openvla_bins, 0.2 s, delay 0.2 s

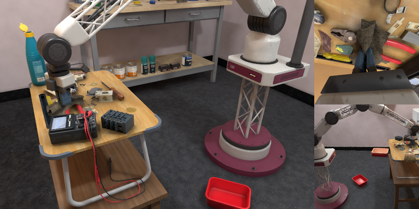R -336 -16 897, 0 88 47, 83 26 -49, 6. Camera 1155, 0 -88 -47

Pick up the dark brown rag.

128 118 122 128 128 128 0
